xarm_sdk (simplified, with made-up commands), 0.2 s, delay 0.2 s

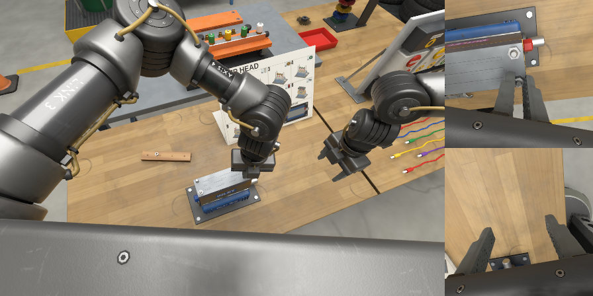R 399 -311 184, 0 1 -100, -92 -39 -1, 68. L 365 -64 176, 0 0 -100, 3 -100 0, 12. Base. Head 3 60. Camera 118 2 765, 50 3 -87, 5 -100 0
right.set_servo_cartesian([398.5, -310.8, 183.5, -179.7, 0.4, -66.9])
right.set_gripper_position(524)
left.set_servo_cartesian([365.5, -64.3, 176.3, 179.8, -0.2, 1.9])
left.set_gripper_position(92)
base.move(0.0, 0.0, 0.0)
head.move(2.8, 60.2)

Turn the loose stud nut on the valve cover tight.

right.set_servo_cartesian([397.7, -310.0, 184.4, -179.6, 0.3, -66.9])
left.set_servo_cartesian([363.6, -63.0, 176.1, 180.3, 0.1, -55.6])
left.set_gripper_position(0)
